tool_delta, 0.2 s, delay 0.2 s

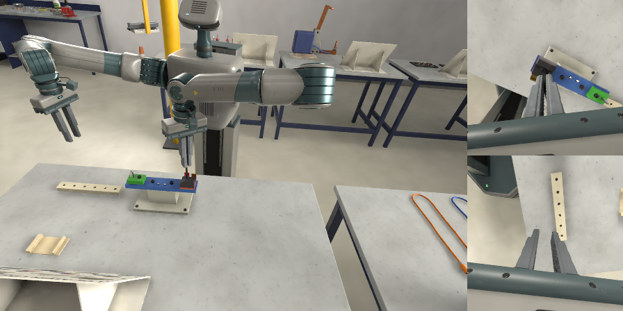R -548 510 766, 7 100 1, -32 3 -95, 25. L -127 525 664, -2 100 0, -84 -2 -55, 6. Base. Camera 724, 4 59 81, 100 -6 0

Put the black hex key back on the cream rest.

R587529489515519593500 L509583454446477545494 B500500500
